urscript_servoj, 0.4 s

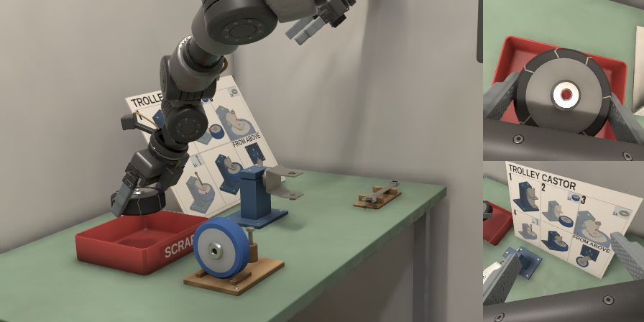R joints 122 -10 135 116 77 -25 -47, 604 -262 369, 66 39 -63, 54 -84 5, 110. L joints 80 25 -117 69 -30 -20 -54, 722 234 98, 57 -7 -82, -11 -99 0, 99. Torso joints 872. Base. Camera -53 1321 472, 44 -87 -22, -89 -45 -4
servoj([2.1353, -0.1782, 2.3476, 2.0320, 1.3389, -0.4400, -0.8224]) # right
rq_move(0) # right
servoj([1.3937, 0.4308, -2.0417, 1.2065, -0.5203, -0.3559, -0.9415]) # left
rq_move(25) # left
set_torso([0.872])
set_base([0.000, 0.000, 0.0000])

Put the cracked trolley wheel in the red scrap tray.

servoj([2.1356, -0.1779, 2.3475, 2.0330, 1.3393, -0.4401, -0.8236]) # right
servoj([1.2878, 0.3850, -2.0605, 1.0911, -0.4220, -0.3450, -0.9896]) # left
rq_move(48) # left
